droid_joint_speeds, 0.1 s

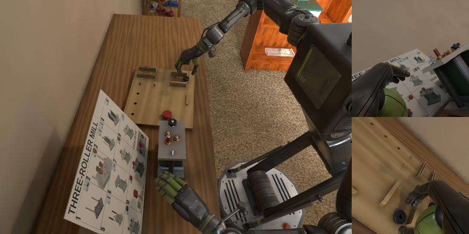R joints 80 87 -102 120 44 -48 61, 419 -396 69, 0 -1 -100, 99 -15 0, 42, tips 14 18 124, 24 75 126, 6 75 125, -10 40 66, -22 39 60. L joints 28 40 -26 74 138 -45 -88, 581 205 107, 44 -67 -60, -42 44 -80, 96, tips 15 12 123, 21 -106 124, 4 -106 125, -13 -107 122, -28 -104 102. Torso joints 435. Base. Camera 668 555 839, -14 -65 -74, -99 16 5

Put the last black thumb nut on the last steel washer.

[-0.06, -0.04, -0.03, -0.04, -0.09, 0.05, 0.08, 0.56, 0.000, 0.000, 0.000, 0.000, 0.000, 0.000, 0.000, 0.000, 0.000, 0.000, 0.000, 0.000, 0.000, 0.000, 0.000, 0.00, 0.00, 0.00, 0.00, 0.00, 0.00, 0.00, 0.00, 0.000, 0.000, 0.000, 0.000, 0.000, 0.000, 0.000, 0.000, 0.000, 0.000, 0.000, 0.000, 0.000, 0.000, 0.000, 0.000, 0.000, 0.000, 0.00]
